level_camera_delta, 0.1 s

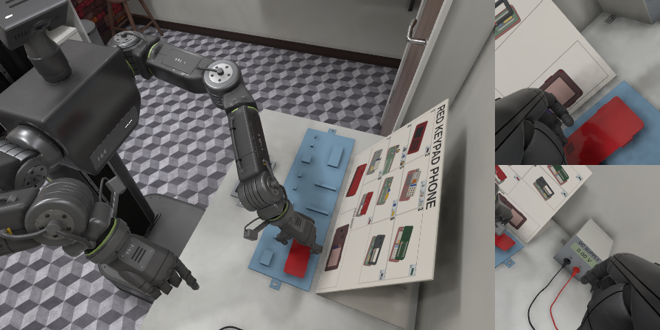R -170 521 187, 0 100 0, 93 0 -37, 61, tips 13 -11 103, 13 89 104, 5 37 63, -9 34 56, -18 33 50. L 66 734 319, -1 100 0, -93 -1 37, 35, tips 13 -7 93, 12 -72 94, 6 -37 62, -8 -34 55, -18 -33 50. Camera 760, -6 78 62, 100 7 0

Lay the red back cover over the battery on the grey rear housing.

R500500501500500500501t500500500i500500500m500500500r500500500l500500500 L504506494500500499501t499500501i500500500m500500500r500500500l500500500
